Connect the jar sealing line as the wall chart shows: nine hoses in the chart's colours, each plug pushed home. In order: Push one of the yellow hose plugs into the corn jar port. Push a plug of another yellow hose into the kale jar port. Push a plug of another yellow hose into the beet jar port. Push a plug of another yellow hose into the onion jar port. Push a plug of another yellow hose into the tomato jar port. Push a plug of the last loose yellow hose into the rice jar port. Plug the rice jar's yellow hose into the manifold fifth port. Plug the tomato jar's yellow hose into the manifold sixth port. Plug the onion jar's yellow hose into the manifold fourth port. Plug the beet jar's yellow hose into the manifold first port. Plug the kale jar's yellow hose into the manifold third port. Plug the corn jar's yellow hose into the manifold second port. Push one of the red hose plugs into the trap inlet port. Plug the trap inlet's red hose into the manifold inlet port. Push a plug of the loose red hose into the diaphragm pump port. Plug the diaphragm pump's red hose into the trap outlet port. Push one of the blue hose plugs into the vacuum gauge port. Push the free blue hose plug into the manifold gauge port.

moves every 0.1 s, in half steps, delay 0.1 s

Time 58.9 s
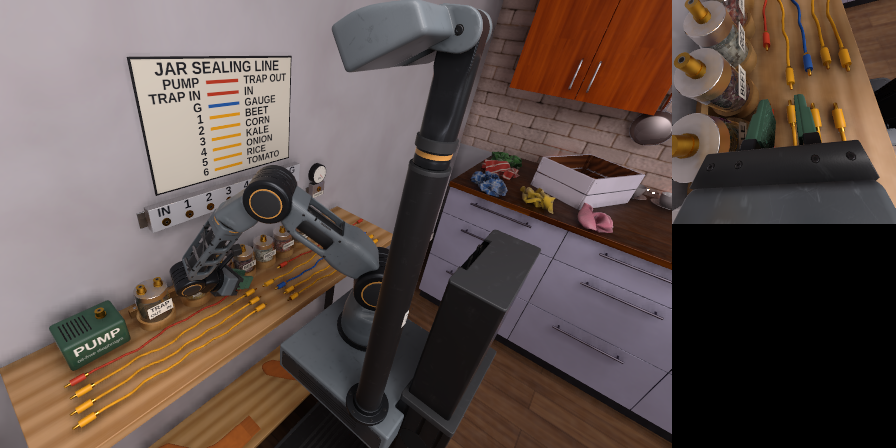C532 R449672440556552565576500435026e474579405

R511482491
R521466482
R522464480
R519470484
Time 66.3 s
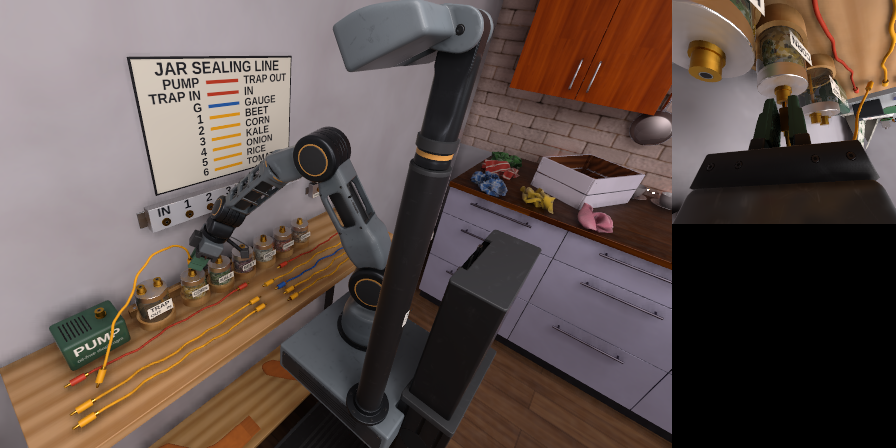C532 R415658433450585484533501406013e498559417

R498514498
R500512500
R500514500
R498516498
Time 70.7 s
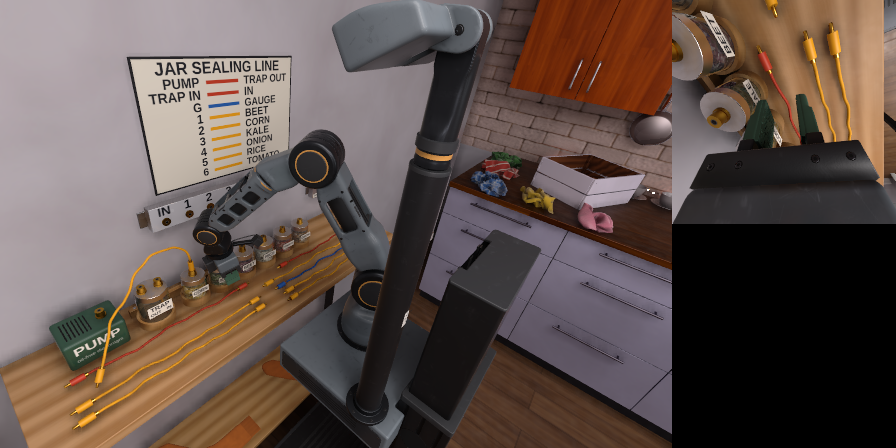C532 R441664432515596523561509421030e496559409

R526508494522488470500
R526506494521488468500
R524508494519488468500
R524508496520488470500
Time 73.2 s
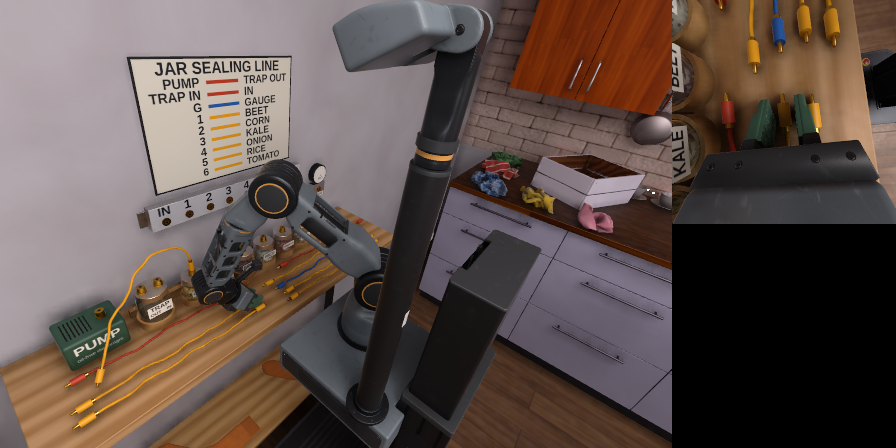C532 R457684433545570555577500436026e476575404

R498502504
hold
R498490500
R498464496
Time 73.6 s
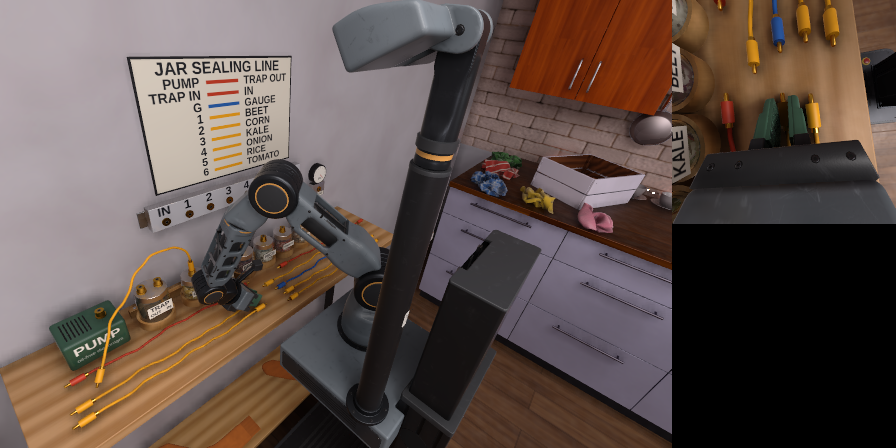C532 R457684433545570555577500436013e476575404

R497444490495502506500
R499440486483504517500
R499448484476504524500
R499456484474504526500
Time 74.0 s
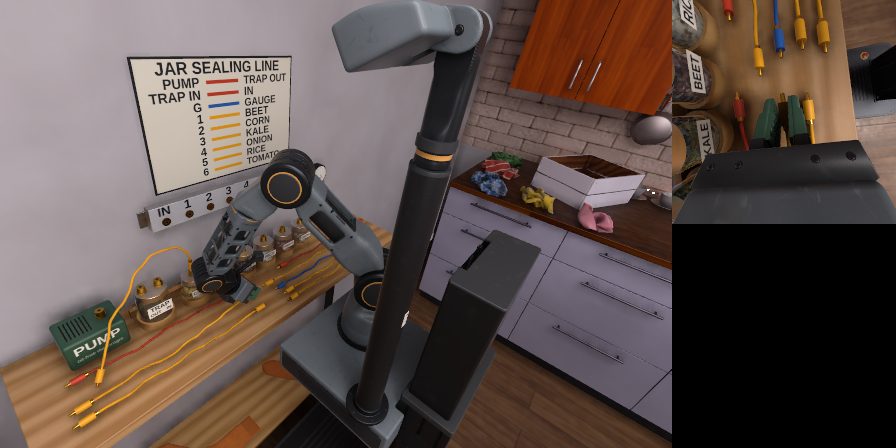C532 R457674431541576550576502435013e484567404

R497462484474506528500
R495462486474506528500
R491462493474504528500
R488462499474504528500
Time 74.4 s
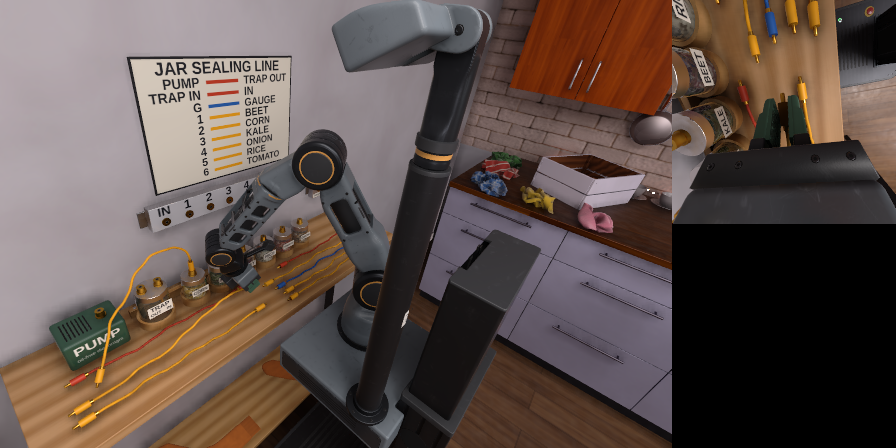C532 R456666428525591533573505432013e499557405

R484466505474506528500
R479470514474506528500
R476476520474504528500
R472480524474504528500
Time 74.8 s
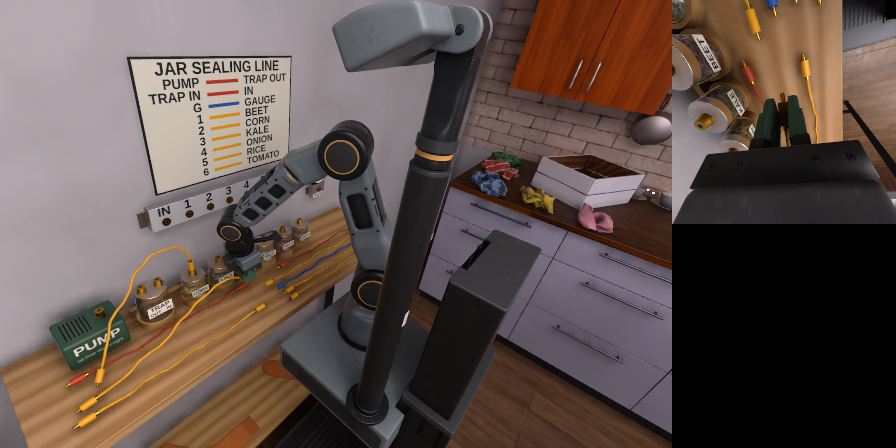C532 R453658429506599514569506428013e510552406

R472484526474504528500
R472488526472504528500
R472490528472504528500
R473492530474506528500
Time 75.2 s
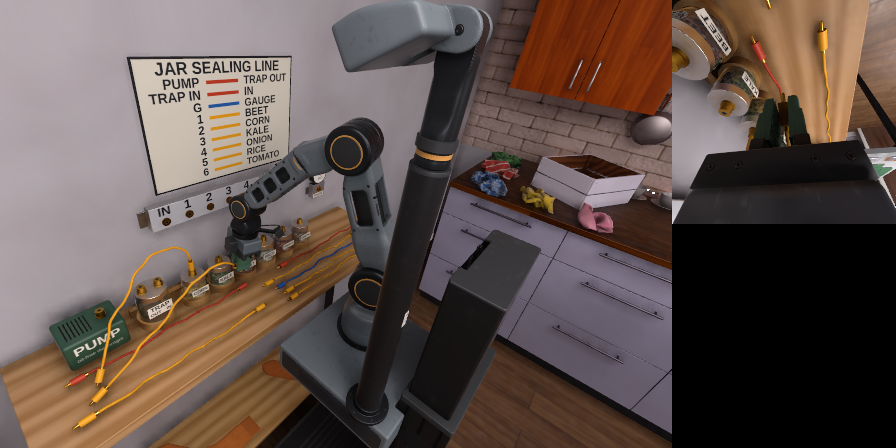C532 R447655434485599494565506424013e514551410

R473492530474506528500
R472492528474504528500
R470490529475504530500
R471492531475504530500
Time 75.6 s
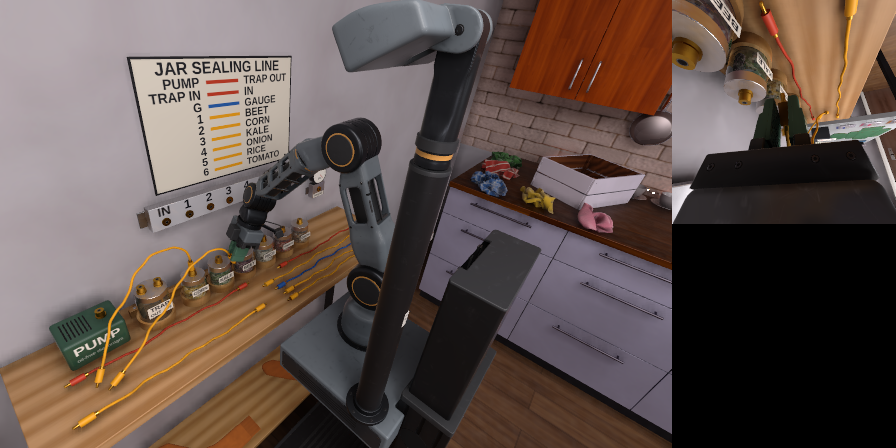C532 R441653441464591477561504421013e512553416

R467492533476506528500
R463494537476506526500
R463498531482504522500
R466508519
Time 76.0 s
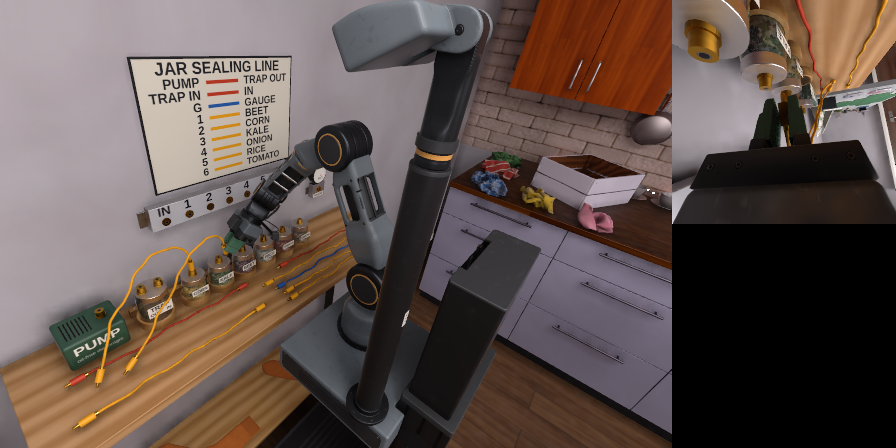C532 R433652448446576463557501418013e508557425

R474512506496500504500
R486506501
R498502500500500500500
hold
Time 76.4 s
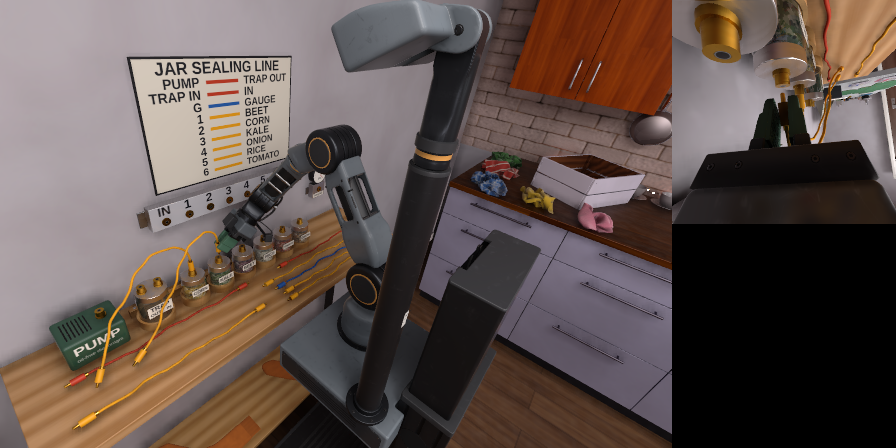C532 R428653450442571460557500418013e504560429

hold
hold
R500500500
R498502496500500498500
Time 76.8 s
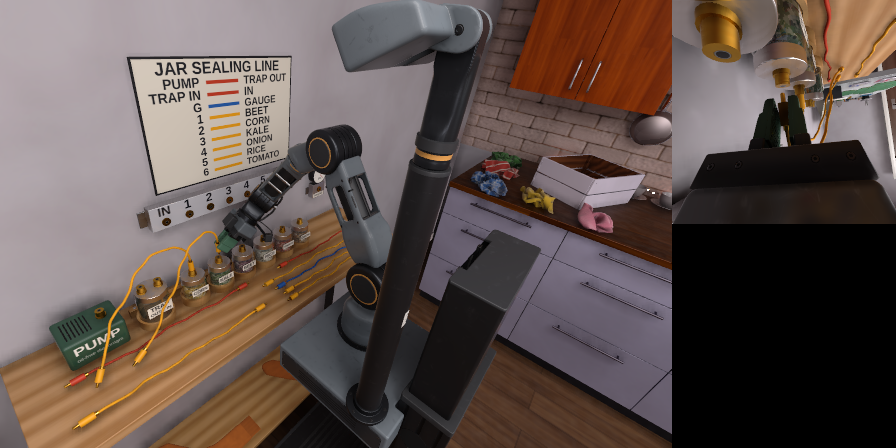C532 R428653450442571461557501418013e504560429

R497506494
R498508496
R500510500
R500512502
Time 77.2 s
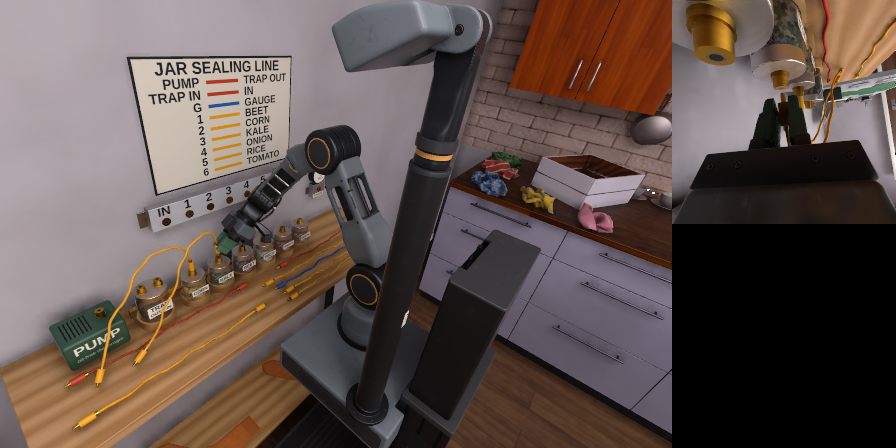C532 R428654449442572461557500418013e503561429

R500512500
R500510500
R500508500
R500510500
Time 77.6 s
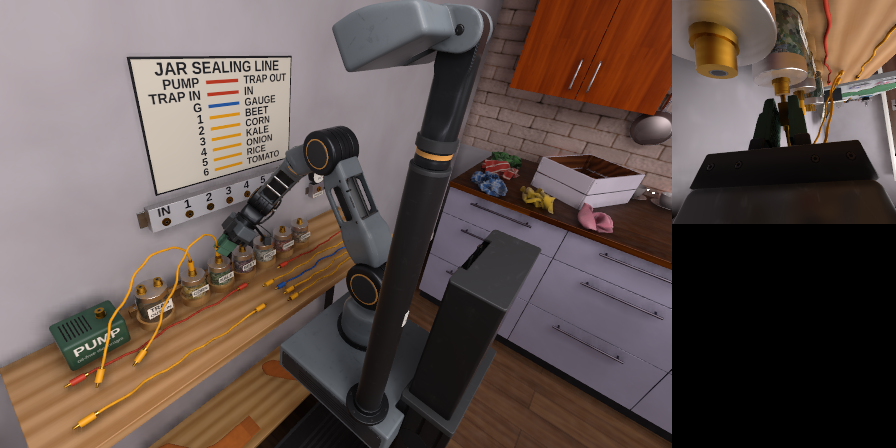C532 R428656449442571460557500418013e502561430

R500510500
R500512500
R500510500
R500512500
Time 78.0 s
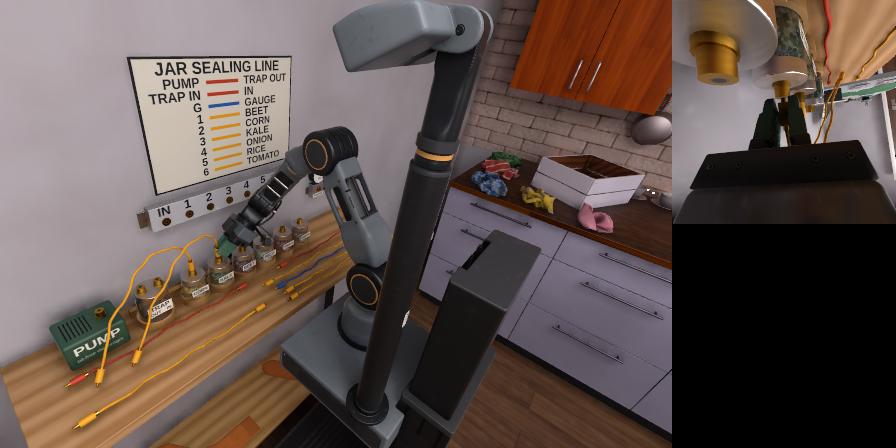C532 R428657449442571460557500418013e502562430

R500514500
R500518500
R500522500
R500526500
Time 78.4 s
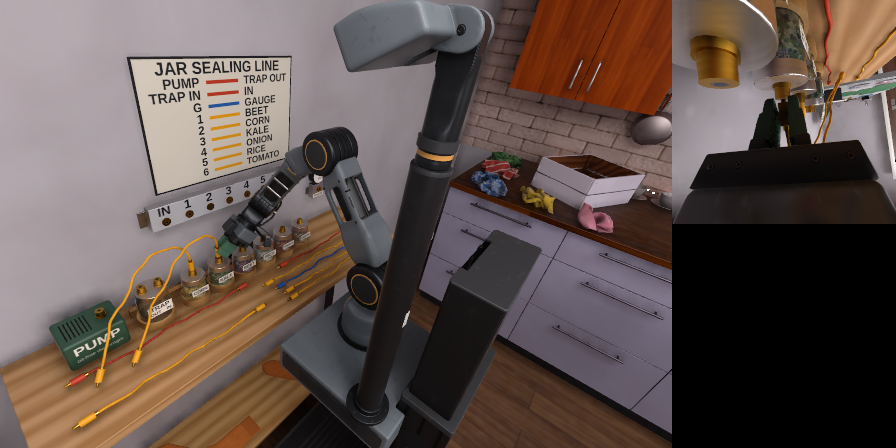C532 R428658449441570460557501418013e502562431

R500522500
R500528500
R498502500502500498500
R498502500502500496500
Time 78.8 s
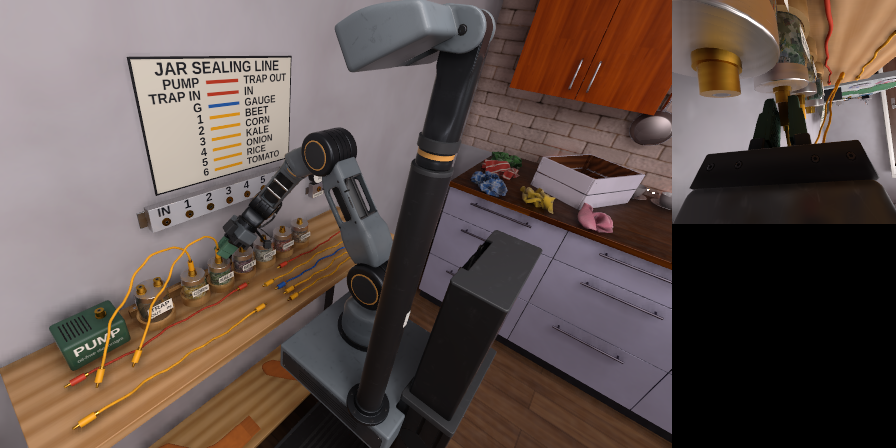C532 R428659450441569460557501418013e501563432

hold
hold
hold
hold
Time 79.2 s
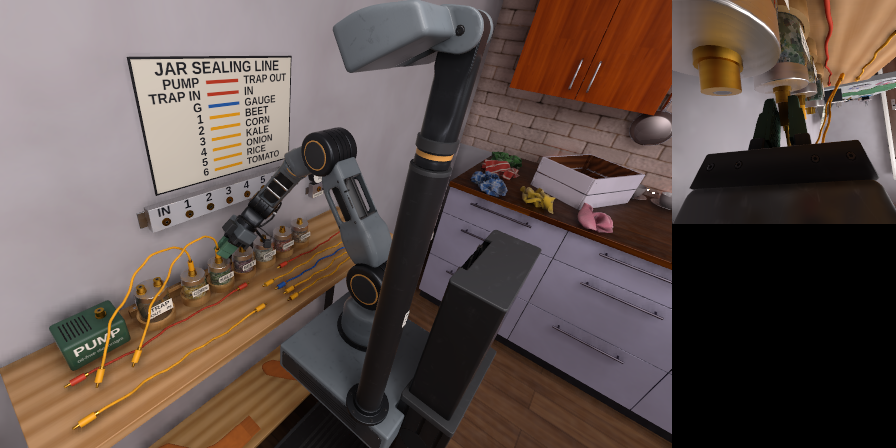C532 R427659450442571460557500418013e501563431

R500502500500500500512
R500502498502500498500
hold
hold
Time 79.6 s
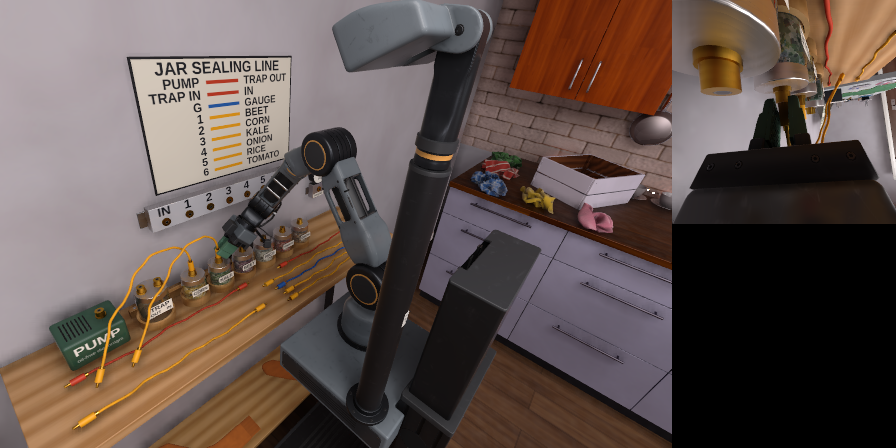C532 R427659450442571460557500418013e501563431

hold
hold
hold
R515498507
